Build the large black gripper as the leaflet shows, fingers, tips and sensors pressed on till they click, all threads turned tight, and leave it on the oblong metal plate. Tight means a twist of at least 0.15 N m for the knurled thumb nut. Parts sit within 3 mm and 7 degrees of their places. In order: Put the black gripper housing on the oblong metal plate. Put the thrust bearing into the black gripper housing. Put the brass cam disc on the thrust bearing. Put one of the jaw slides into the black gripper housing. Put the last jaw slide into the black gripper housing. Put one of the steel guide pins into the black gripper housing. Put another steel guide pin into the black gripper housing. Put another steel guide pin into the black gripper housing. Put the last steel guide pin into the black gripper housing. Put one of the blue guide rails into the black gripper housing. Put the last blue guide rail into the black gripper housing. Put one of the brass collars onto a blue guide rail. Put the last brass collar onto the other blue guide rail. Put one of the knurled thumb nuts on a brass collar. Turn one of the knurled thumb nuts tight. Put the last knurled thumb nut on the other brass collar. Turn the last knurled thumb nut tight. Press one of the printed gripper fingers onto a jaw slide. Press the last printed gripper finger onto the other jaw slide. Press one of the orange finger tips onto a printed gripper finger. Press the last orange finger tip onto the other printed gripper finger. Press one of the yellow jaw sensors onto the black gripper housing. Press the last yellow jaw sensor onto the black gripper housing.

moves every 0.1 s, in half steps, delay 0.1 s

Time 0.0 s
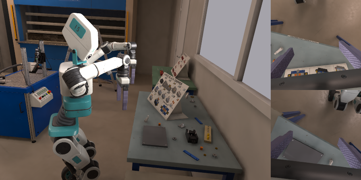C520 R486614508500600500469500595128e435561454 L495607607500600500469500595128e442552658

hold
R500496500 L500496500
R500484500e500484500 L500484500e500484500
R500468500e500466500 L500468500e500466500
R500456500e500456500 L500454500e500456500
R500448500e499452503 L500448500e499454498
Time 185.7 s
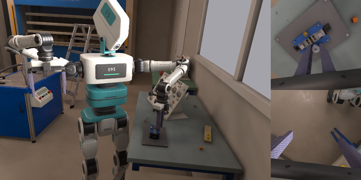C520 R397590472500600500590500543128e337537515 L545652511500600499556500583020e585564571

L500512503
L500512503503504500500
L500514503503518500500
L500512503501534502500
L500512503500540500500
L500510503502540499500
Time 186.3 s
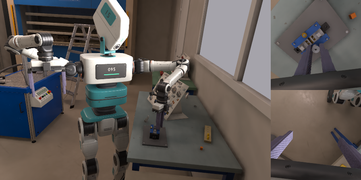C520 R397590472500600500590500543128e337537515 L545653511500600500569500572021e585565571

L500510503502526499500
Le500496500
hold
hold
L500504503
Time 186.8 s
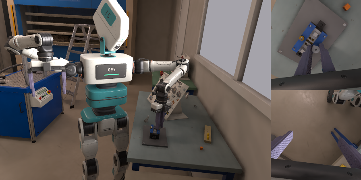C520 R397590472500600500590500543128e337537515 L545653511501600499579500561021e585564571

L500502503501500502510
L500500503501500502507
hold
hold
hold
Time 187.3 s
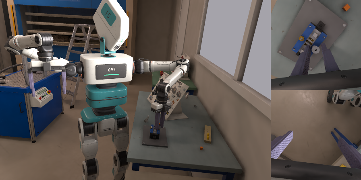C520 R397590472500600500590500543128e338537515 L545653511500600500579500561031e585564571

hold
hold
hold
L500482500
L504458502500498500510
L526434510500492500500
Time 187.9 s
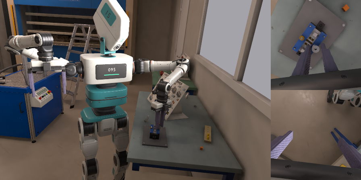C520 R397590472500600500590500543128e338537515 L546647512500600500578500562028e585563573

L552418520500486500500
L586414531500478500500
L614420540502470499500e506494587
L625444544503466500500e502504580
L625472544503466500500e500512567
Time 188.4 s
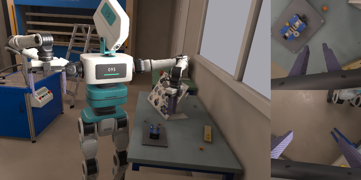C520 R397590472500600500590500543128e337537515 L570627520500600500563500578038e587561593

L624492547502466499500
L624500549502466499500
L620500558502466499500
L616502568502466496500
L608502580502466496500
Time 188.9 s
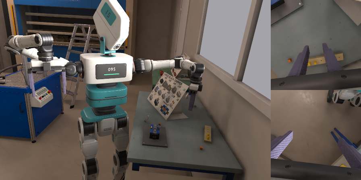C520 R397590472500600500590500543128e337537515 L603626535499600500535500594038e586567607

L596502592502464499500
L581502604502464499500
L561502615500464497500
L540502624500464497500
L523502625502464499500e466550563
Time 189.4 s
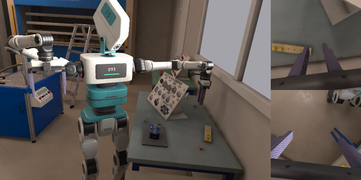C520 R397590472500600500590500543128e337537515 L622626564499600499502501600038e580576624

L508500603503472500500
L499502572502480499500
L497502538503488498500
L499500511
hold
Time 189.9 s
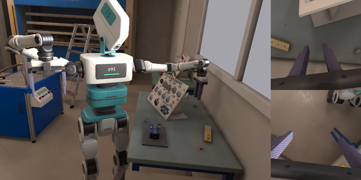C520 R397590472500600500590500543128e337537515 L623626581500600500485500599038e575583633

hold
hold
hold
B496500500
L500500500 B484500500
B468500500
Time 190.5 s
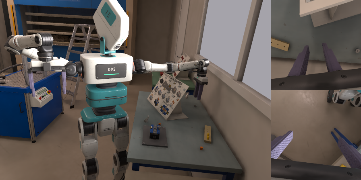C520 R397590474500600500590500543128e336537518 L622627582500600501485499599038e574583635

B455500500
B450500500
B453500500
B462500500
B477500500
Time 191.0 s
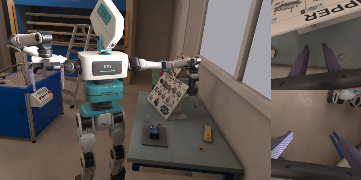C520 R386590495500600500590500543128e326537540 L612626604500600500485500599038e563583657

hold
hold
hold
hold
hold
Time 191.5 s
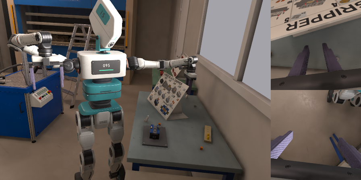C520 R385590498500600500590500543128e325537541 L611626606500600500485500599038e563583659

hold
hold
hold
Le500490503
Le498482507
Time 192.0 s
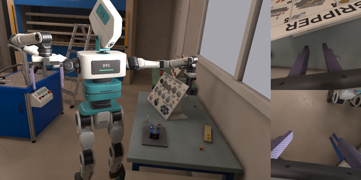C520 R385590498500600500590500543128e325537541 L611626607500600500485500599038e563582659

Le499476506
Le498478507
Le498478507
Le498478507
Le498480507
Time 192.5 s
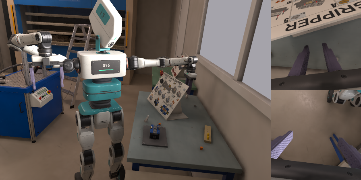C520 R385590498500600500590500543128e325537541 L611626607500600500485500599038e562576661

Re502500499 Le498480504
Re502500499 Le498478504
Le495480504
Le495480504
Le495476504
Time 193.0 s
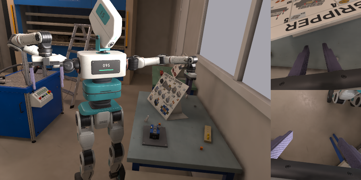C520 R385590498500600500590500543128e325537541 L611626607500600500485500599038e561571662

Le497472500
Le497472500
Le496474501
Le494472502
Le496470498
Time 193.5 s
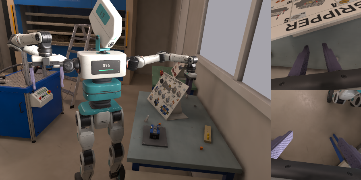C520 R385590498500600500590500543128e325537541 L611626607500600500485500599038e560563662

Le496464495
Le495466497
Le495464494
Le494462492
hold
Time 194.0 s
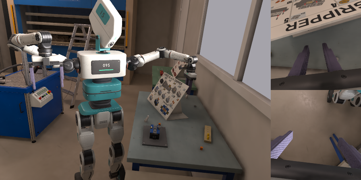C520 R385590498500600500590500543128e325537541 L611627607500600501485499599038e559553660

hold
hold
L500500500
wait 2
L502500499
L502498496500498500500
L502496493499496498500
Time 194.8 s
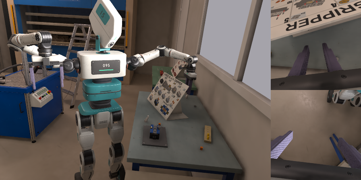C520 R385590498500600500590500543128e325537541 L611626606500600500485500599038e559553660

L503496488496494498500
L505494483494492499500
L504492479494490499500
L506490475494488499500
L506488472493486498500
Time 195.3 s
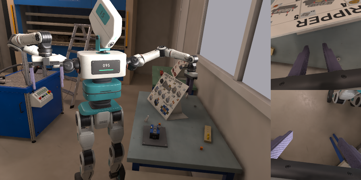C520 R385590498500600500590500543128e325537541 L612625602501600496478504597038e560554659

L507484467492482499500
L507482464490480500500
L507482461488478502500
L506480457487478500500
L507476454486476501500
